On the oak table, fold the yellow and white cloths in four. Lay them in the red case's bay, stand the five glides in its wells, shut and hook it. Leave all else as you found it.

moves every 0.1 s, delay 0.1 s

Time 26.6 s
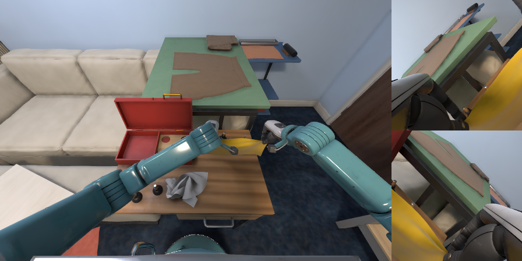C550 R572620340499599514494486599000t515537625i517550625m506545563e614587249 L517620340503599514483514403000t514461624i517448626m506455563e447594279 E500550

hold
hold
hold
hold
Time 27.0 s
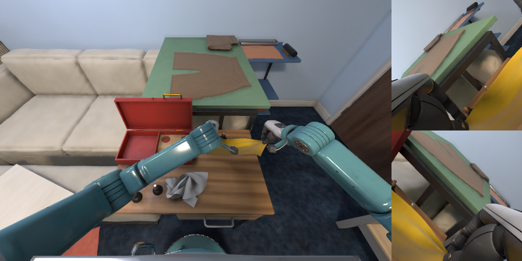C550 R572620340499599514494486599000t515537625i517550625m506545563e615587249 L517620340502599514483514402000t514461624i517449626m506455563e447594279 E500550

hold
hold
hold
hold
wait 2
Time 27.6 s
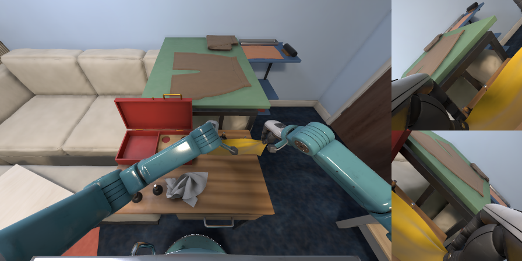C550 R572619340499599514494486599000t515537625i517550625m506545563e615587249 L517620340502599514483514402000t514461624i517449626m506455563e447594279 E500550

hold
hold
R500512497501499500500 L500512496e496503498
R500524493502499500500e501503487 L500524492501501499500
R500532486503500500500 L500532486503501499500
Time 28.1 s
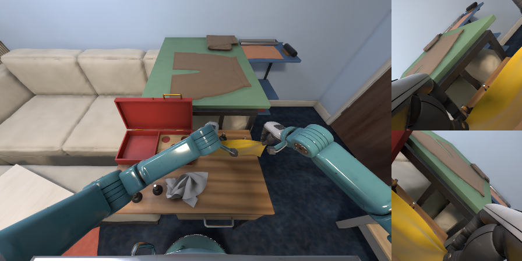C550 R572623339499599514493486599000t515537625i517550625m506545563e615588248 L517623339502599514483514403000t514461624i517449626m506455563e447594279 E500550

R500531480505500501500 L500531481504500499500
R500528472506500501500 L500527472505500499500
R501521466507500500500 L500521466507500499500
R500518463507500500500 L500518463507500499500
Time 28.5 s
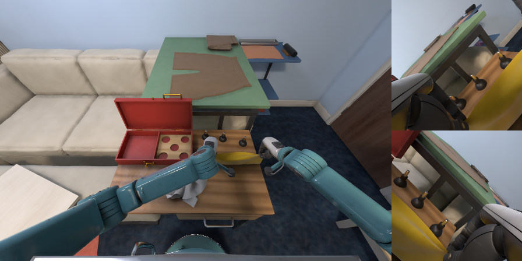C550 R572636328498597523493477597000t515537625i517550625m506545563e615590232 L517636328504597522483522404000t514461624i517449626m506455563e442602268 E500550

R500519463506500500500 L500518462506500499500e490513476
R500521464505500500500 L499520464505500499500
R500521465505500500500 L499521465505500499500
R500522465505500501500 L500522465505500499500
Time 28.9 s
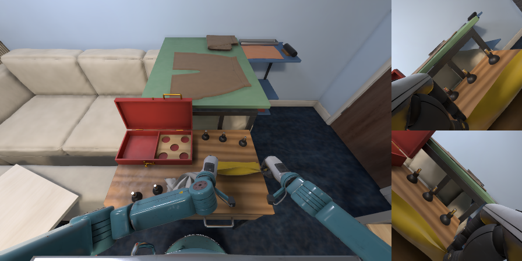C550 R572642315498595530493470595000t515537625i517550625m506545563e613591219 L517642315506596529483529406000t514461624i517449626m506455563e439606260 E500550

R500522465505500501500 L500522465505500499500
R500522467505500500500 L500522467505500499500e496506479
R500522470505500500500 L500521470505500499500e497505483
R500519476505500500500 L499518476504500500500
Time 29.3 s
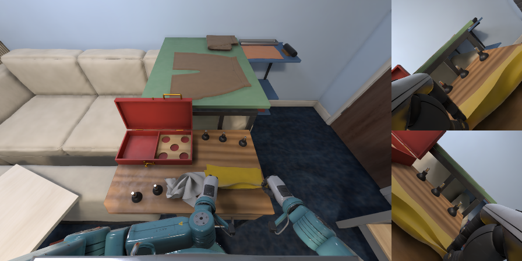C550 R572651301497593537493463593000t515537625i517550625m506545563e605591201 L517651301507593536483537408000t514461624i517449626m506455563e437610250 E500550

R500514483504500500500 L500514483503500500500
R500508491 L500508491
hold
L500501500500500500500
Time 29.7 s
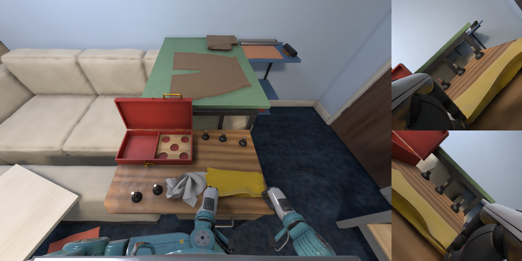C550 R572656295497591541493459591000t515537625i517550625m506545563e595592191 L517656295507592540484540410000t514461624i517449626m506455563e437611245 E500550

R500500500
hold
Rt502519493i503485493m500500501 Lt503485494i503515493m500500501
Rt501502498i500503500m500499505 Lt502502499i500497500m500501505
Rt500482500i498527502m500501507 Lt501521500i498476501m500502508
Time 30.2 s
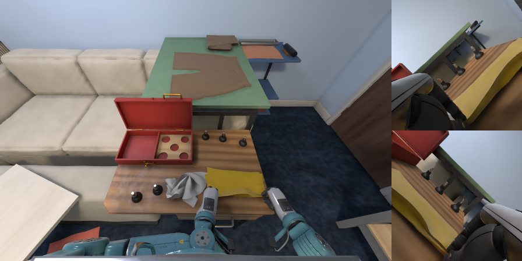C550 R572656295497591541493459591000t515537625i517550625m506545563e594592190 L517656295507592540484540410000t514461624i517449626m506455563e437611245 E500550

Rt501474499i499527500m500499509 Lt500528500i497471500m500500506
Rt500474499i499529499m500499507 Lt500526500i498472499m500500504
Rt500478499i499514498 Li499486499m500500502
Rt500481499i500506499m500500502 L499502499500500500500t500514500m500500504
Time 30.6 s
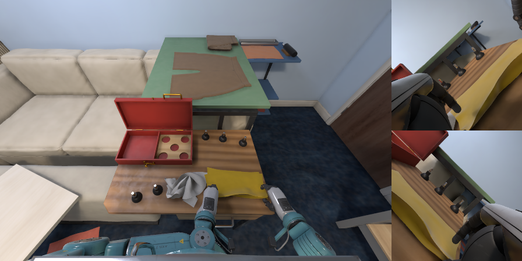C550 R572655295497591541493459591022t515523624i516576626m506544572e595592191 L517655295508591540484541410025t515479624i515422626m506456570e437611245 E500550

Rt500482500i500501500 L499503499t500514500
Rt500482500 Lt500514500
Rt500482500 Lt500514501
Rt500483500 Lt499514501
